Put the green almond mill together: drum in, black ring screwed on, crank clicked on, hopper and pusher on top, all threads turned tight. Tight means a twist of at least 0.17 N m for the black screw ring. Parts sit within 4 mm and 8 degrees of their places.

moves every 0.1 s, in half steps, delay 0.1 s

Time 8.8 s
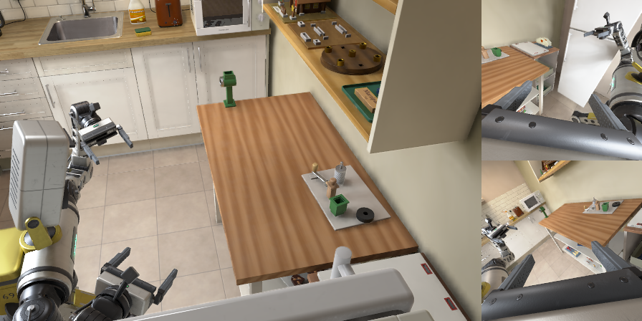C538 R445690398529530591591520464110e390717306 L395699511563532429424505435110e339750554

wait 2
Re489490500
Re479480499
Re475472500
Re467468499
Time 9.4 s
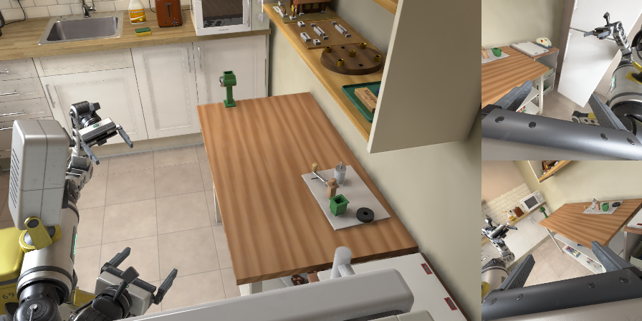C538 R445690398529530591591520464110e387714305 L395699511563532429424505435110e339750554

Re465462502
Re462456505
Re461450509
Re456444513
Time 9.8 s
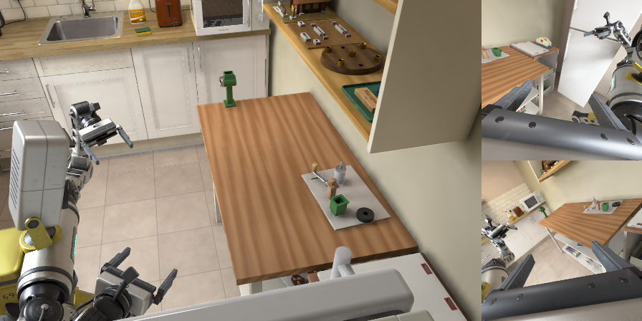C538 R445690398529530591591520464110e379704307 L395699511563532429424505435110e339750554

Re458444518
Re462444522
Re462444525
Re466444529
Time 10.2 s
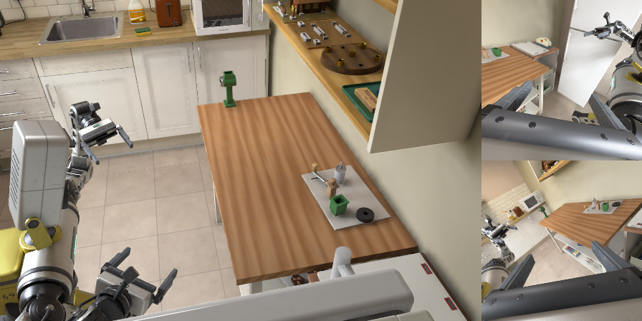C538 R445690398529530591591520464110e370692311 L395699511563532429424505435110e339750554

Re468444533
Re469444537
Re474444541
Re477444544
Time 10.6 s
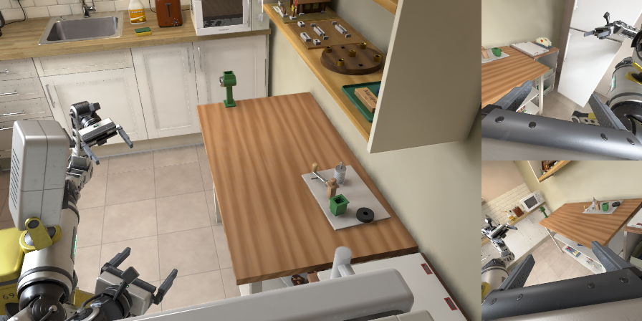C538 R445690398529530591591520464110e363679319 L395699511563532429424505435110e339750554

Re485458536
hold
hold
hold
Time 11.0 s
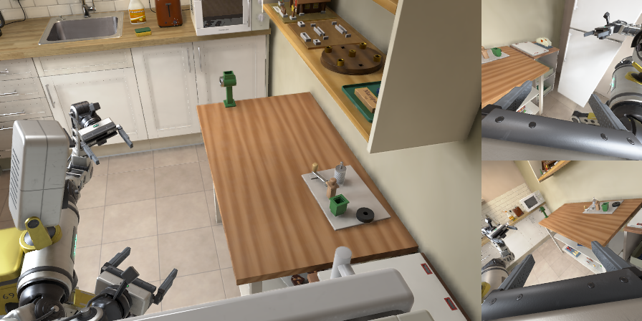C538 R446690398529530591591520464110e361674324 L395699511563532429424505435110e339750554

R500494500 L500494500
R500484500e499484501 L500484500e500484500
R500472500e500468500 L500472500e500472497
R499462501e500458500 L500464500e500464497
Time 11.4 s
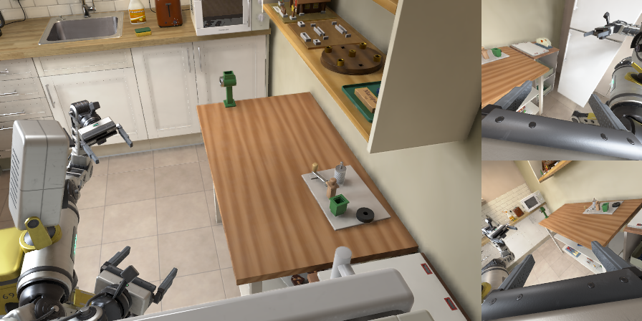C538 R446687398529529591591520464110e361671324 L395696511563532429424505435110e339747555

R500454500e500458500 L500456500e500454500
R500446500e500456503 L500446500e500444506
R500450500e500456503 L500448500e500448506
R500458500e499458501 L500456500e500456500
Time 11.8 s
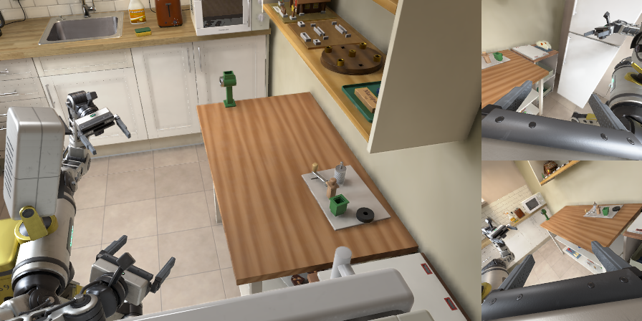C538 R445676398529530591591520464110e361661324 L395686511563532429424505435110e339736555

R500460500e500460500 L500460500e500460500
R500462500e501462499 L500462500e501464499
R500460500e501460499 L500462500e500462500
R500458500e500458500 L500460500e500458500
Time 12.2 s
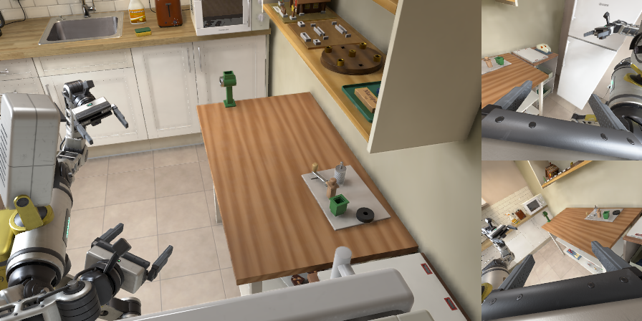C538 R445668398529530591591520464110e361652324 L395677511563532429424505435110e339727555

R500462500e500460500 L500460500e500460500
R500462500e500460500 L500460500e500462500
R500462500e501460499 L500462500e500462500
R500458500e500460500 L500460500e500460500
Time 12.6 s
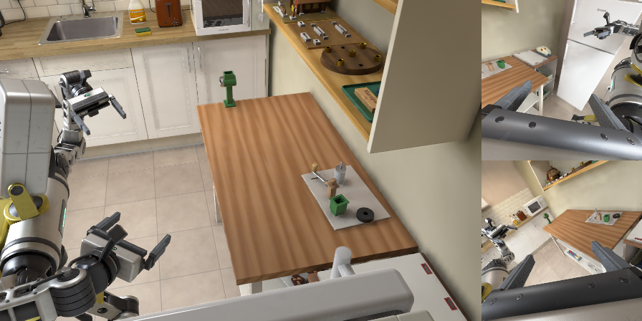C538 R445659398529530591591520464110e361643324 L395668511563532429424505435110e339718555

R500462500e500462500 L500462500e500462500
R500464500e500462500 L500462500e500462500
R500462500e500462500 L500462500e500462500
R500462500e500462500 L500462500e500462500
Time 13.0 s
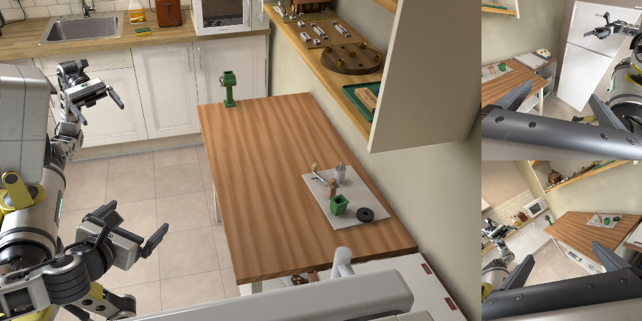C538 R445651398529530591591520464110e361635324 L395660511563532429424505435110e339710555

R500468500e500464497 L500468500e500468497
R500480500e501470496 L500480500e501480493
R500492500 L500492500
R500498500
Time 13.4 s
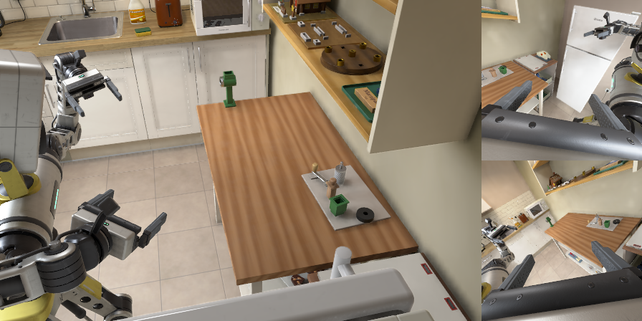C538 R445645398529530591591521464110e361629323 L395654511563532429424505435110e339705554

hold
L500498500
hold
hold
B500500507
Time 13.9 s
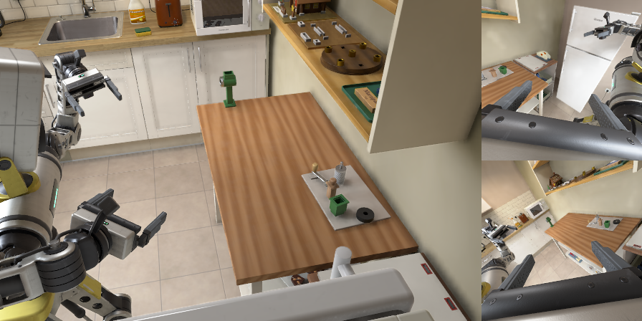C538 R445645398529529591591520464110e361629324 L395654511563532429424505435110e339705554

B500500518
B500500531
B500500542
R500500503 L499500501 B500500553
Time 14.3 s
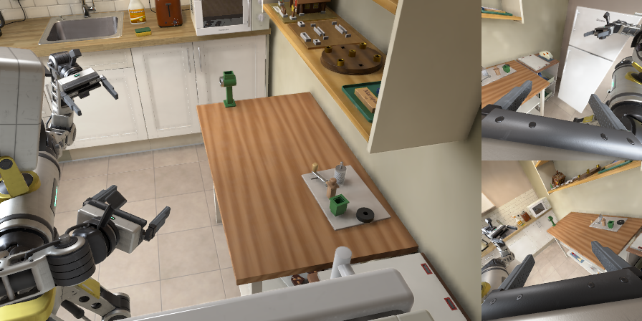C538 R447645404523529593593520470110e370629325 L389654514567532434429505430110e329705553

B500500562
B500500569
B500500573
B500500576
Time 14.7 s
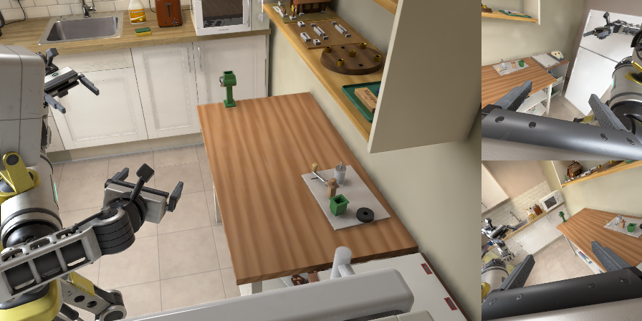C538 R451645423505530595597521489110e392629330 L372654519579532448443505418110e304705545

B500500576
B500500574
B500500570
B500500564
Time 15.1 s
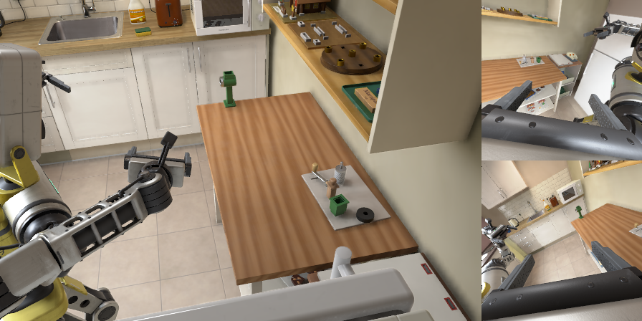C538 R450645445483530594597520511110e413629342 L352654522589532467464505407110e280705532

B500500556
B500500546
B500500534
R501500499 B500500522
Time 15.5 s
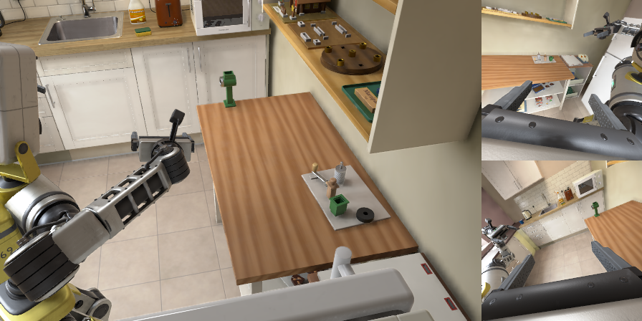C538 R446645460468530590594520527110e425629351 L337654520593532482479505402110e266705520

B500500510
L503500500 B505500502
B514500499
B524500499
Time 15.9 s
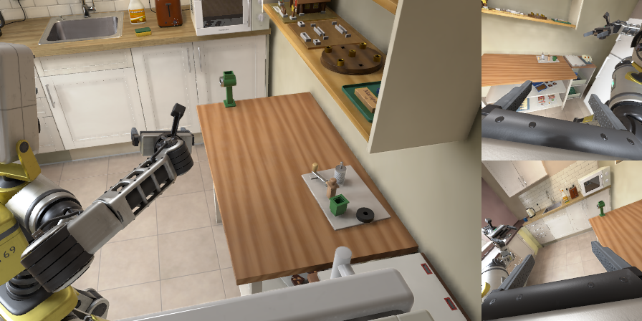C538 R446644463466529589593520529110e428629354 L335654520593532484482505402110e266705521

R503502503 B534500500
B544500500
B552500500
B558500500
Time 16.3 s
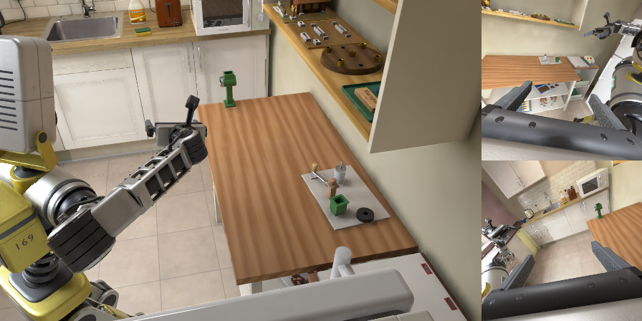C538 R456645476466529589594520529110e438629368 L345654533593532484481505402110e277705535

B562500500
B565500500
B567500500
B567500500
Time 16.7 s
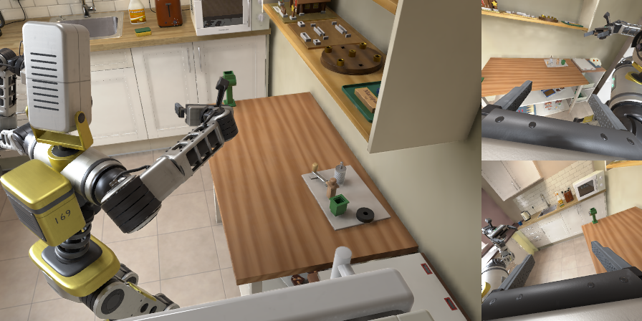C538 R473645498466530589594520529110e456629391 L362654555593532484481505402110e294705557

B565500500
B561500500
B556500500
B550500500
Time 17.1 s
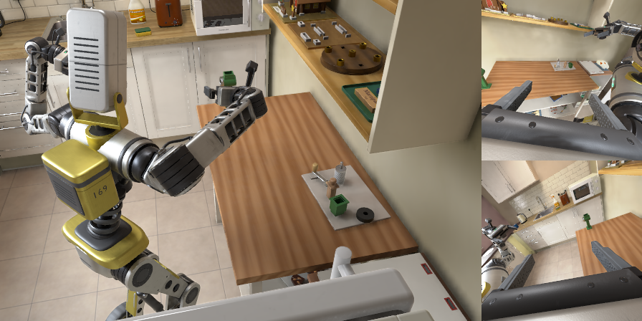C538 R490645520466530589593521529110e472629412 L379654578593532484481505402110e311705579

B542500500
B533500500
B523500500
B512500500
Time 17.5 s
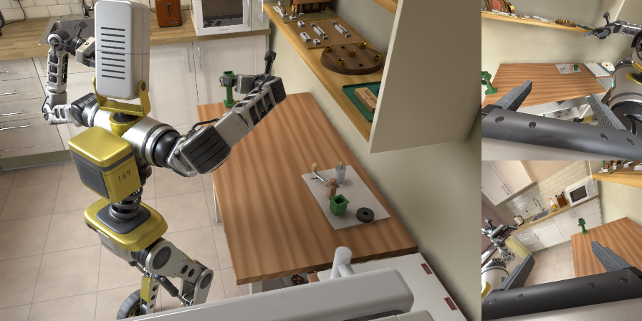C538 R501645534466530589593521529110e481629424 L390654591593532484481505402110e320705591

B503500499
B499500493
B499500484
B500500475
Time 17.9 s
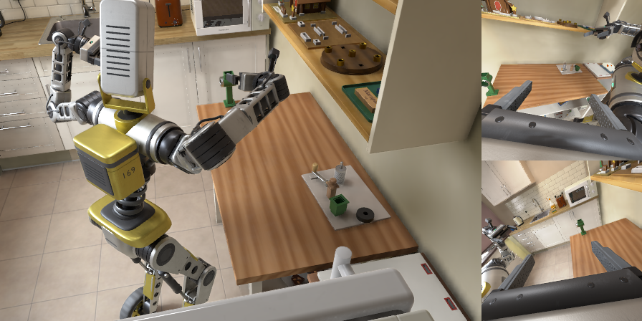C538 R501645534467529590594520528110e480629423 L392654592593532483480505402110e322705593

B501500466
B501500458
R501500499 B501500451
B500500444
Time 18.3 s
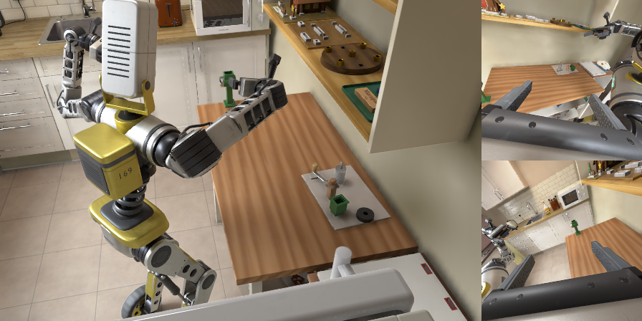C538 R505645523477529593596520517110e470629415 L402654594591532472469505405110e334705603

B500500437
L501500499 B500500432
B500500428
R500500500 B500500424
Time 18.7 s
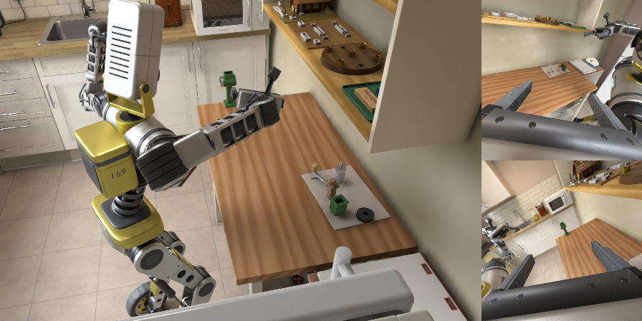C538 R507645504496529595598520498110e451629405 L420654593583532455451505413110e356705616

B500500421
R499500499 B500500419
B500500418
B500500418
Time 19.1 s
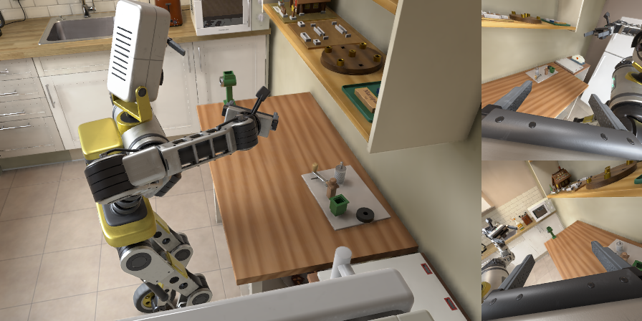C538 R504645480519529594595520475110e426629397 L442654588570532437432505427110e385705626

B500500420
B500500422
B500500425
B500500429
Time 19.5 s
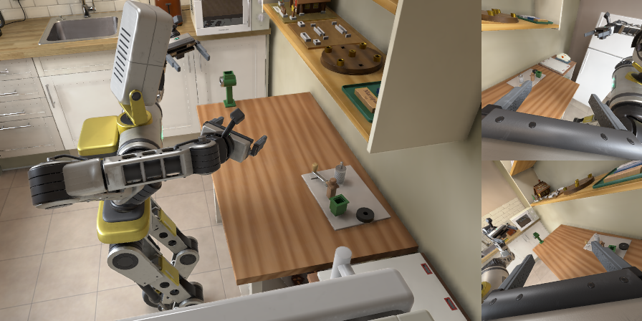C538 R496645458541529587586520453110e400629396 L461654578553532422416505446110e415705628

B500500434
B500500440
R501500501 B500500447
B500500454
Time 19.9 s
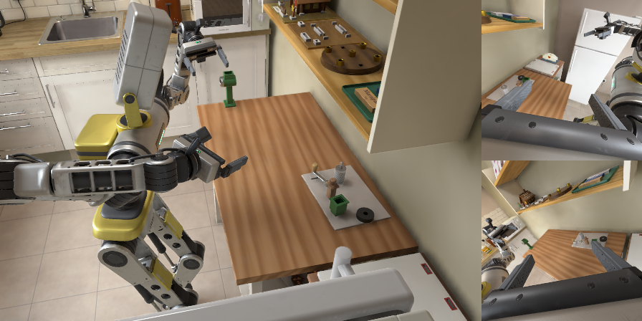C538 R486645442557529577575520437110e381629400 L474654566537532413407505463110e438705625

B500500461
B500500470
B500500479
L500500503 B500500487
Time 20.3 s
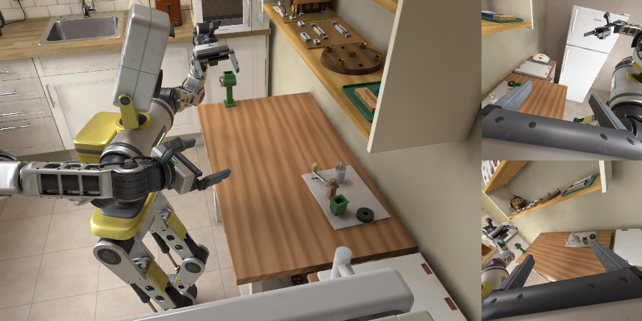C538 R479645434565529570568520429110e371629403 L481654558527532409404505473110e449705621

R501500501
hold
hold
hold
